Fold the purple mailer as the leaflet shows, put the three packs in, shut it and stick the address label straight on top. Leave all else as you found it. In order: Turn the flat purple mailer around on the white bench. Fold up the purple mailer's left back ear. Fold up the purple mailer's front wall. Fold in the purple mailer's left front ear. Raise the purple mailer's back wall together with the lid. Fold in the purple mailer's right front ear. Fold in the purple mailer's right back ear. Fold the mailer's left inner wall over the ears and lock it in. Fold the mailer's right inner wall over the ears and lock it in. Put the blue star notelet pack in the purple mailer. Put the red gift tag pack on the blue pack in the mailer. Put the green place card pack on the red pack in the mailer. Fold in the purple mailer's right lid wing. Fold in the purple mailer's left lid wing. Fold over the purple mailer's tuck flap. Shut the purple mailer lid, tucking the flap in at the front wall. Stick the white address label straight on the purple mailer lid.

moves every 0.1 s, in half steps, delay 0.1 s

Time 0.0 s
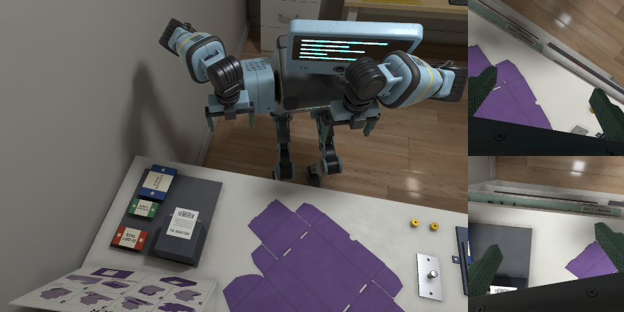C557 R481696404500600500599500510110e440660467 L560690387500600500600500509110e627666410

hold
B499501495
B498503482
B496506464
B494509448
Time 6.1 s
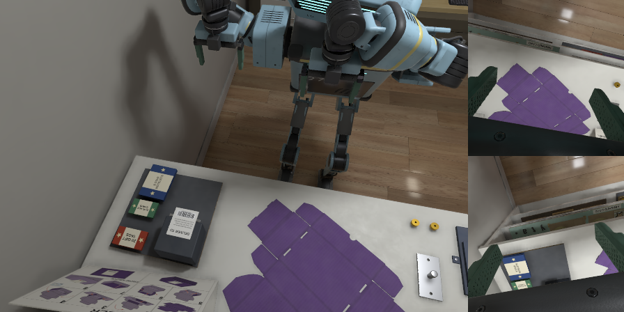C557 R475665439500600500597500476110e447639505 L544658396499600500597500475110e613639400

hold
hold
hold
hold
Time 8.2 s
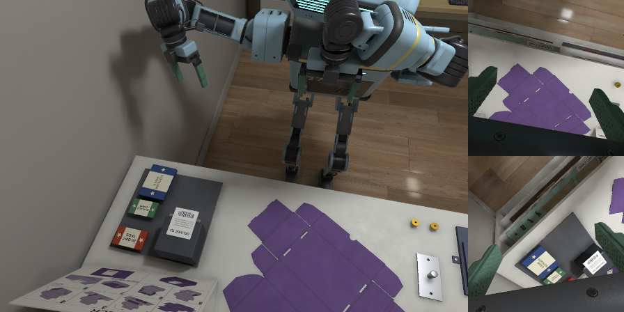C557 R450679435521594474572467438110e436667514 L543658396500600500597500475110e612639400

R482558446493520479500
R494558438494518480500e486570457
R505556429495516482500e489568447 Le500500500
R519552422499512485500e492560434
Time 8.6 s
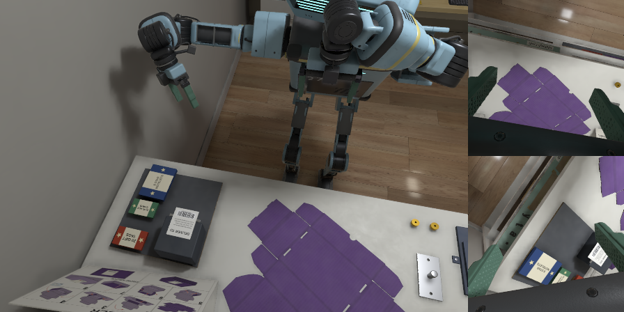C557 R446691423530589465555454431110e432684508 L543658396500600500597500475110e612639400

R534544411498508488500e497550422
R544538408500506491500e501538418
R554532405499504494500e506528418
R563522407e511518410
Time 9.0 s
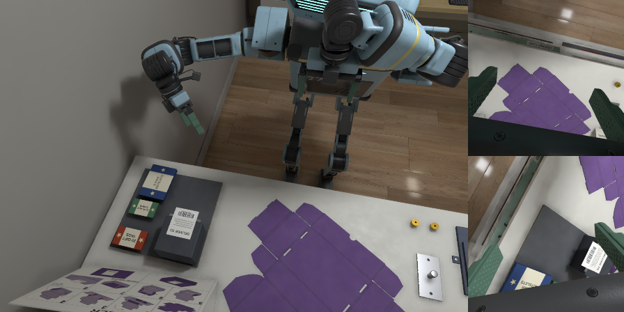C557 R452701405536585462546448428110e431695491 L543658396500600500597500475110e612639400

R572514409498500501500e515508410
R577508415497500504500e519496413
R582500420498498508500e523486415
R578496426497498511500e525478421
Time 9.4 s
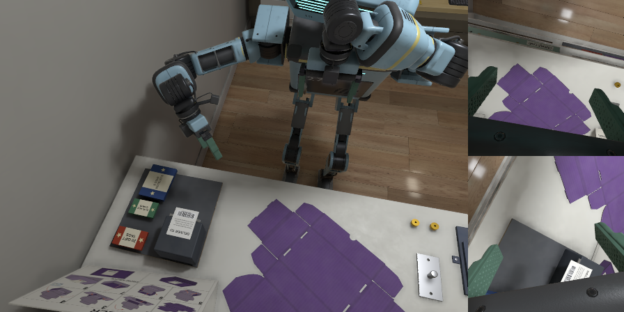C557 R467705385536585462545448428110e434697472 L543658396500600500597500475110e612640400

R577492432495498512500e528472426
R573490441494498514500e529466435
R568486450492498515500e530466441
R560486456492500515500e531466447
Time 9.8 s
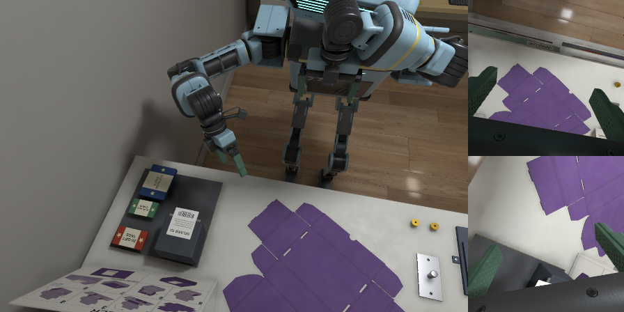C557 R483703370528587460551451430110e440691455 L543658396500600500597500475110e612639400

R556486461494500514500e531464452
R550486466494500514500e528466460
R540488474493500513500e524470469
R533486480494500510500e520468478
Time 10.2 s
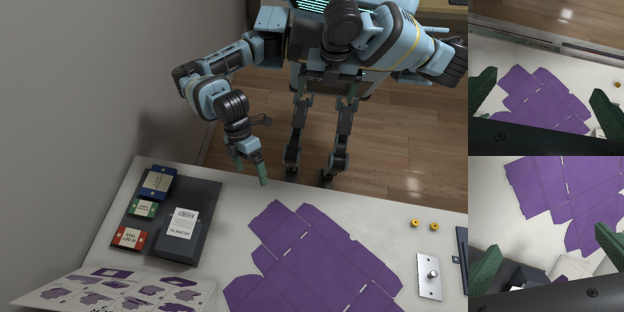C557 R495701362518588456557454432110e447684445 L543659396500600500597500475110e612640400

R525492484496500509500e517474482
R520494487495498507500
R511498492
R505496497499500503500
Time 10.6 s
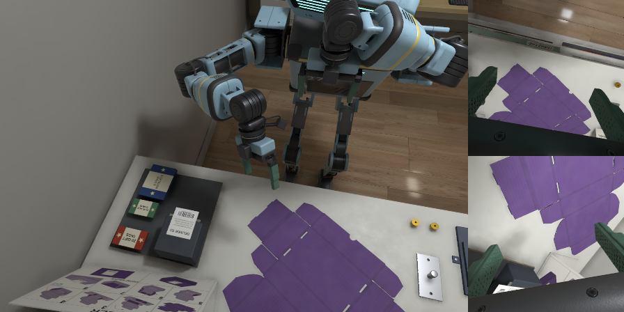C557 R501698358512587453561456434110e451679441 L543659396500600500597500475110e612639400

hold
hold
hold
R503512494499500498485 L500510487499500503496
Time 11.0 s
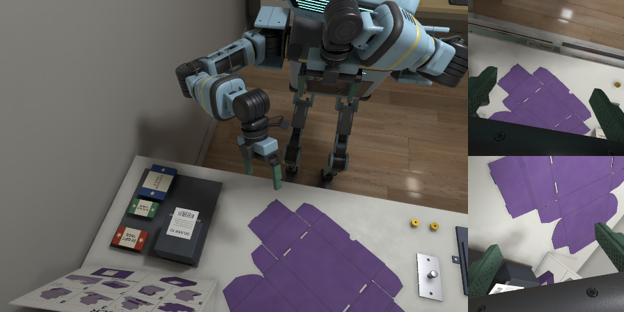C557 R502698357511587452561456434110e451678440 L543658396500600500597500475110e612639400

R506528486499500498460 L502524470497500506484
R513552473500500500460 L502542444494500510500
R520570465500500500460 L503558426491500514488
R522582461500500500460 L504566414491500516500
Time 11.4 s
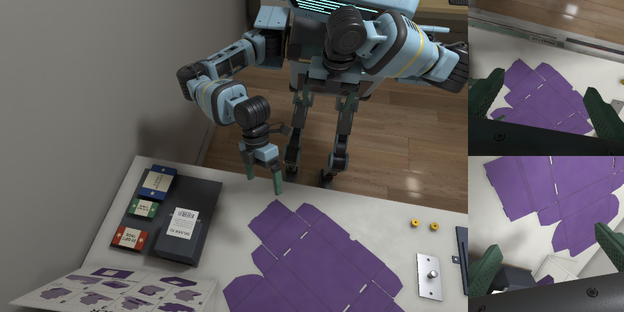C557 R503704354511587452561456434105e452681438 L543663390495600497597504475094e615643396

R520588462500500500460 L505566411491500516487
R516594471500500500460 L503566412491500516500
R511596483500500500460e508538494 L503568412491500516488
R505594493499500498460 L504568410489500517500
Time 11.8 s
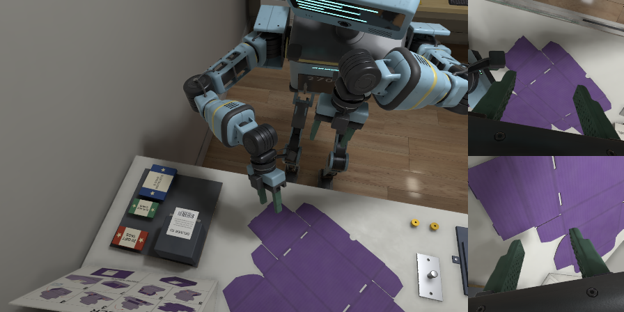C557 R507722347511587452561456434047e457690434 L544677371484598491596514474069e624653389

R501588497499500498467 L505568411488500516487
R500566500500500500500 L503566412489500517500
R500542500 L503566412491500516488
R500518500 L506566413491500516500e523544488
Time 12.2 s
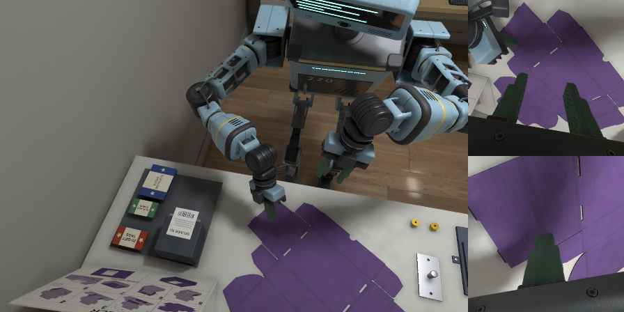C557 R508741345511587452561456434000e457698434 L544692352471594483593524473044e630665384

L504566414489500517487
L505564411489500517500
L505566411489500517481
R500500500 L504566414489500517500
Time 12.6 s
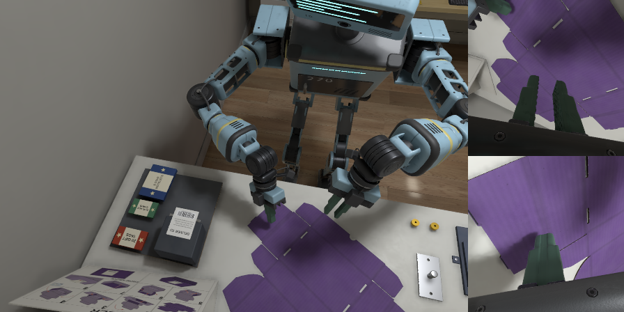C557 R508743346511587452561456434000e457699434 L545706333460589477590533471019e634675381

L503570417490500515500
L502582431491500514500
L500592450494500510500
L501600472497500506500
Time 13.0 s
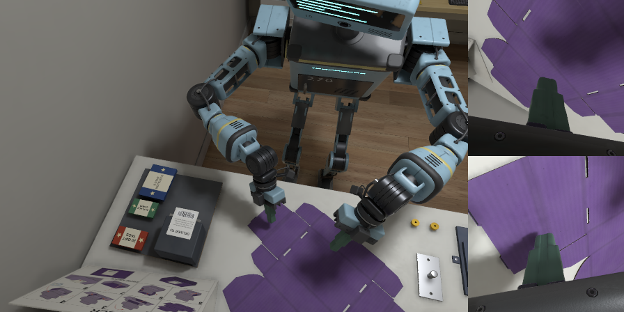C557 R508743346511587452561456434000e457699434 L546721316450582471586541468000e632686380

L499594489
L501578497
L500548500
L501524502
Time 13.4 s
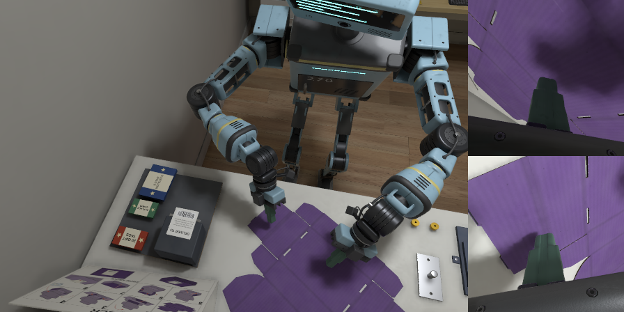C557 R508743345511587452561456434000e457699434 L546741312448580470584543467000e631697381

hold
hold
hold
R499514498 L497510499
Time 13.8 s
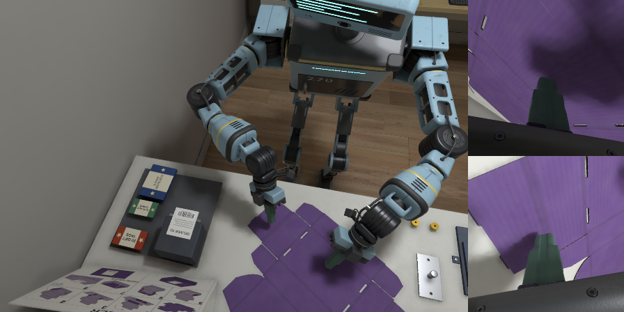C557 R508743346511587452561456434000e457699434 L546744312448580470584543467000e631699381

R500528496 L495522496
R500534496 L495530496500502500500
R501528497 L496526497
R500524500 L500522500
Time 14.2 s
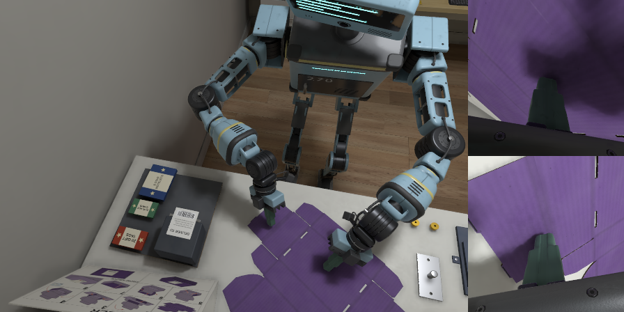C557 R508749345511587452561456434000e458701434 L545749311448580470584543467000e629701382

R500518500 L501518502
L501518502
R499512498 L501518502
hold
hold
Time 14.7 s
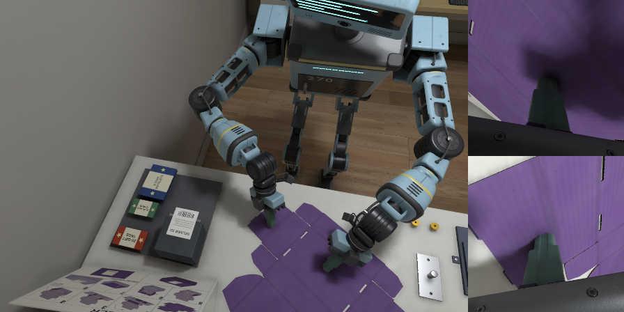C557 R508750345511587452561456434000e458702434 L545749311447579469584543466000e629702382

R495512507500498500500 L499516510503498496500
R490514515500496500500 L496514522503494496500
R485514522503494501500 L494514535504494498500
R482514526504494503500 L492514540502494499500
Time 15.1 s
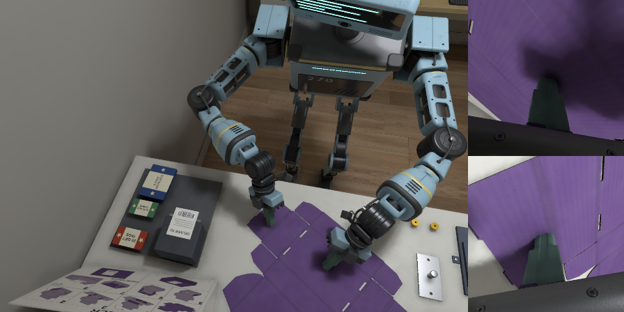C557 R507750346513586451562454436000e456703436 L545749313448579468585542469000e631702382

R481514528503492501500 L493514542504492498500
R479514529503490501500 L492516545504492498500
R479514532503490501500 L492514548504490498500
R479514532504490503500 L492514549504490498500
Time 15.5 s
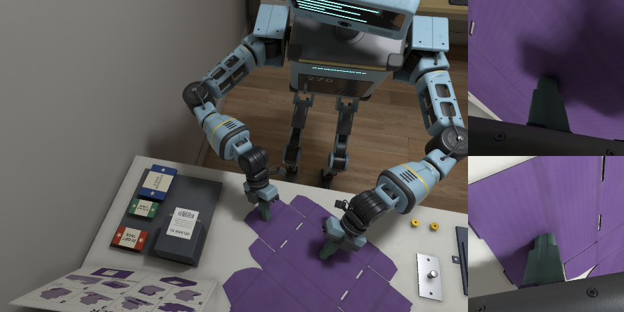C557 R504750351516586452566454440000e452703441 L544749321450579464587542473000e636701381

R480514534504488503500 L494514553504490498500
R478514535504488503500 L494514556504488500500
R478514535504488503500 L494514556504488500500
R480514535504486503500 L495516559504486498500
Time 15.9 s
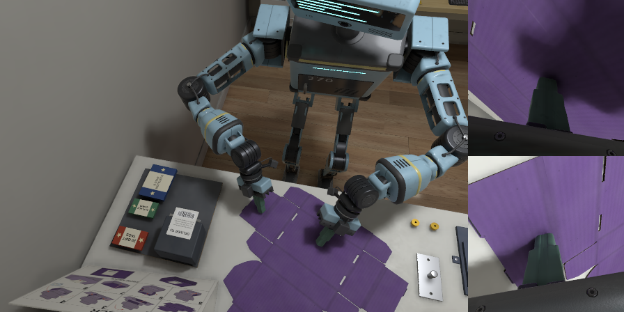C557 R500750358519586453571455446000e447702447 L543749331453579460588543481000e640701381

R482514535504486500500 L497514558504486498500
R482514535504486500500 L496514561505486497500
R484514534503484501500 L498514560505486497500e500498500
R486514533504484503500 L500514559504486500500
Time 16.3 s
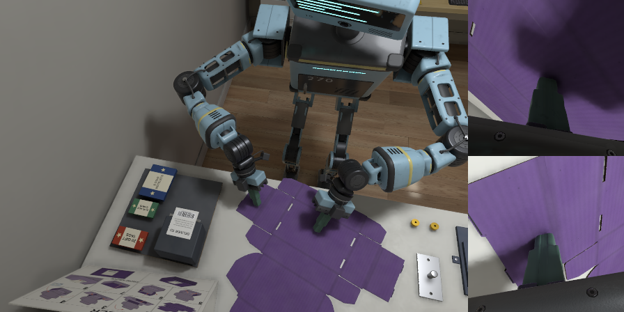C557 R497750364525586456576455454000e443702453 L543749342458579455590543491000e642701382

R488512532504484503500 L500514559504486500500
R491512530503484501500 L502514558504484498500
R492514527503486501500 L503514557504484498500
R494514526503486501500 L503514557504486498500
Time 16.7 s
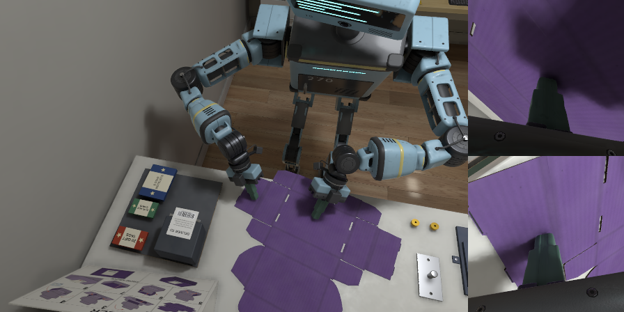C557 R496750370529586459581455463000e440701458 L543749353463579450590543501000e641701382

R495512525504484503500 L504514554506486499500
R497512524504484503500 L504514550506486499500
R499512519503486501500 L505514547505488497500
R499512519503488501500 L506512545504488498500
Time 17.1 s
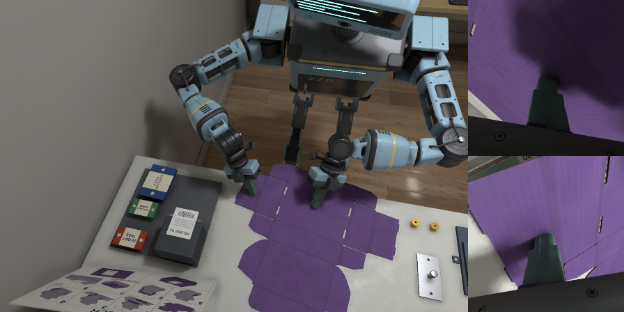C557 R495750374533587462585455472000e439701461 L544749362468579447590543511000e639702382

R501512518503488501500 L505512543504490500500
R502512517503488501500 L505514538504490500500
R503512514503490501500 L505512534504490498500
R502512512503492501500 L504512529504492498500
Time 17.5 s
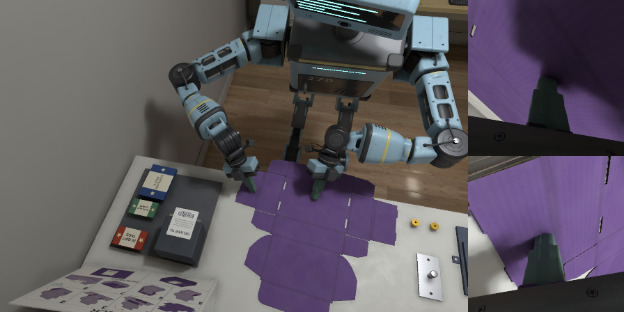C557 R495750377536587465587456479000e438701463 L545749369472579445588544518000e636704382

R503512510 L504512520
L502512512
hold
hold
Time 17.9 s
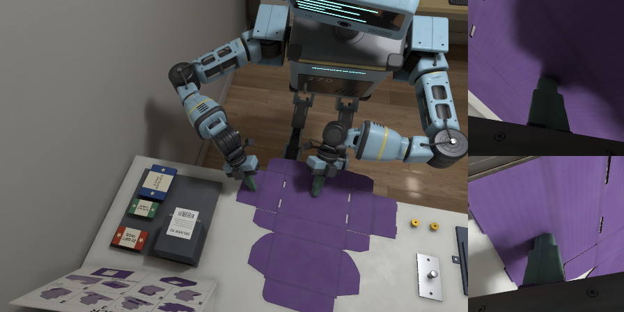C557 R495751378536587466588456481000e438701464 L546750372474579444588543520000e635704382

R500502504e498492501 L501498506
R502492504 L501488502
R502484499502506499500 L500480487504506498500
R503480494500512500500 L500482470502512499500
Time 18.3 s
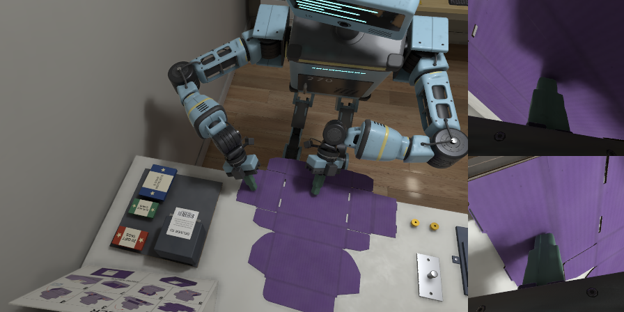C557 R496750378536587467588456480000e438700463 L546748372474580445588542520000e635704382

R502496495500510500500 L500498475501510502500
R501516497 L501518486501506502500
R499526498500502500500 L500526496
R499522498 L498524501
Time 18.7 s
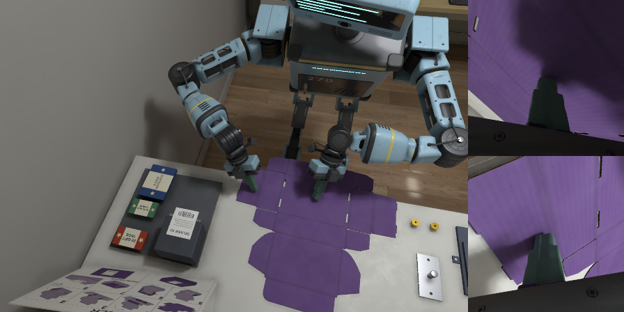C557 R496750377534587465586456475000e438700463 L546749368471580448589542515000e638702382

R498516501500498500500 L498514505500498500500
R499514503 L499514510502496499500
R499514503503496501500 L499512514502496499500
R497512504503494501500 L499512519502496499500
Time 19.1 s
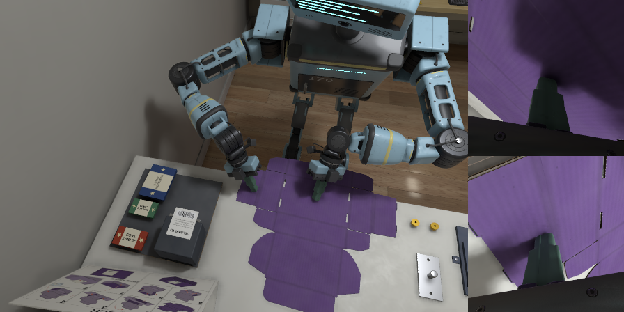C557 R496751377535587464586455476000e438700463 L546750368472579446589543516000e638704382

R497512504503492501500 L500512521504494498500
L499512519
R498512501501496502500 L499512512504498500500
hold
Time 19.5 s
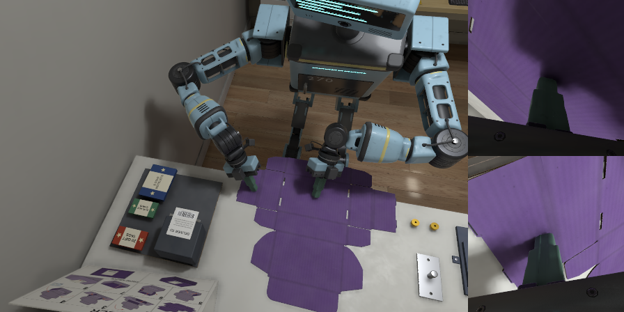C557 R496751378536587466587456480000e438700463 L546750370474579445588543519000e636704382

L499512507
L499512507504500498500
hold
R498510501 L498510505
R499496503 L500496504
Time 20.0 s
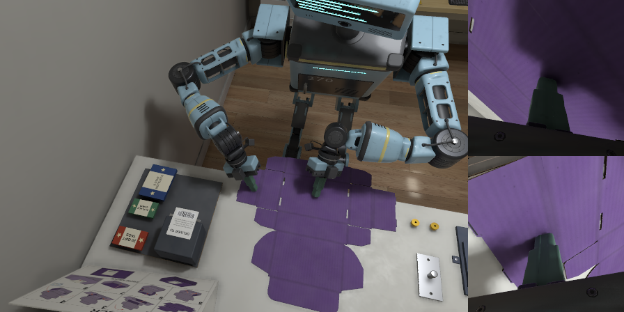C557 R496751378536587466587456480000e438700463 L546750371474579445588543520000e636704382

R505480504 L503480501504502500500
R528468514499502507500 L518464483506508503500
R555464527499502514528 L535458468509516509500
R580478534498502522500 L552472456514524513500
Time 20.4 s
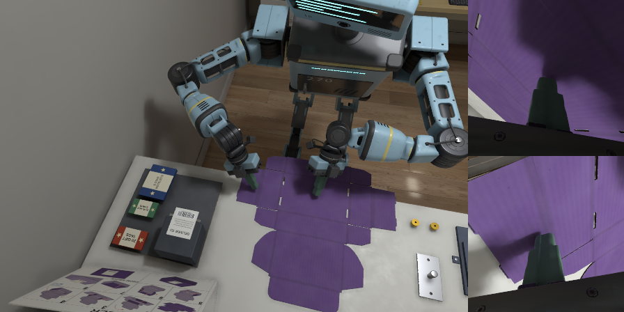C557 R498747379534588466588458480000e438699463 L547746370472580448588543519000e639702382

R592494539497502524540e528488442 L558486451517528514500
R595502542497502524531e540488426 L559494450517530516500
R595502542497502524532e554492414 L558494451517530516500
R595502542497504524500e570500406 L560494452517530516500
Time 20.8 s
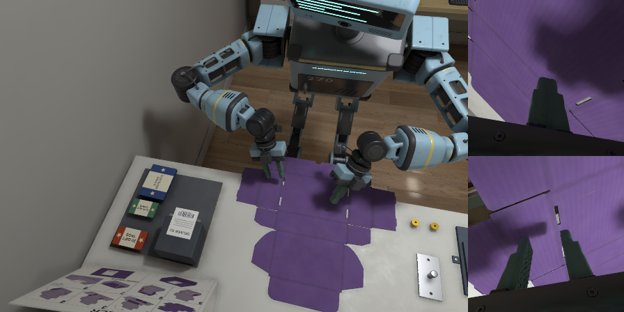C557 R516744387518592464594473479042e443696451 L559741360455582464586550507000e661700385

R595502542496504527519e587498399 L561492449517530516500
R592504541498504526500 L562494451517530516500
R589504539499502523507 L560492452516530517500
R565518533498502517500 L560492454516530517500
